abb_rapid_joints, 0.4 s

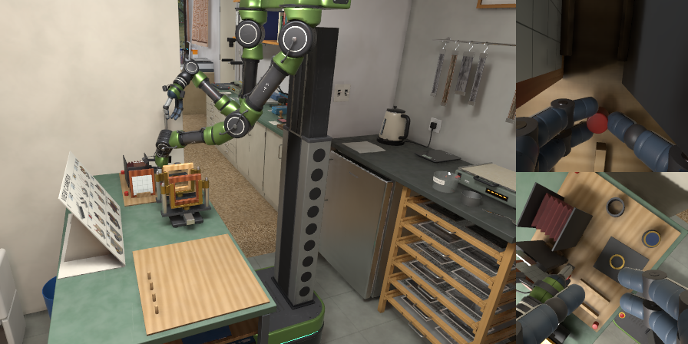R joints 32 -5 137 46 -99 125, 433 -331 1184, 25 0 -97, -74 -65 -19, 27, tips 0 -23 145, 12 22 147, -12 22 147. L joints -39 27 50 35 -51 110, 524 -182 911, 12 0 -99, 0 -100 0, 8, tips 0 12 145, 12 -12 146, -12 -14 147. Torso joints 821. Base. Camera 723 1384 1605, -37 -85 -38, -92 39 4
T_ROB_R: MoveAbsJ [32.5,-4.6,136.8,45.8,-99.3,125.4], vmax, fine, tool0;
T_ROB_R: g_MoveTo 27.4;
T_ROB_R: Set_thumb [0.0,-22.8,145.4];
T_ROB_R: Set_index [11.5,21.7,146.8];
T_ROB_R: Set_middle [-11.5,21.8,146.7];
T_ROB_L: MoveAbsJ [-38.6,26.9,50.4,34.9,-50.8,110.1], vmax, fine, tool0;
T_ROB_L: g_MoveTo 7.9;
T_ROB_L: Set_thumb [0.0,12.3,144.9];
T_ROB_L: Set_index [11.5,-11.7,146.2];
T_ROB_L: Set_middle [-11.5,-13.6,146.9];
Set_torso [820.9];
Set_base [0.0,0.0,0.0];

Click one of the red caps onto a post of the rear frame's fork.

T_ROB_R: g_MoveTo 27.7;
T_ROB_R: Set_thumb [0.0,-23.7,145.3];
T_ROB_R: Set_index [11.5,21.8,146.7];
T_ROB_R: Set_middle [-11.5,21.7,146.6];
T_ROB_L: MoveAbsJ [-37.4,18.7,81.1,25.0,-71.6,126.3], vmax, fine, tool0;
T_ROB_L: g_MoveTo 0.0;
T_ROB_L: Set_thumb [0.0,4.5,142.2];
T_ROB_L: Set_index [11.5,-5.8,144.2];
T_ROB_L: Set_middle [-11.5,-5.7,143.9];
Set_base [0.0,-0.1,0.0];
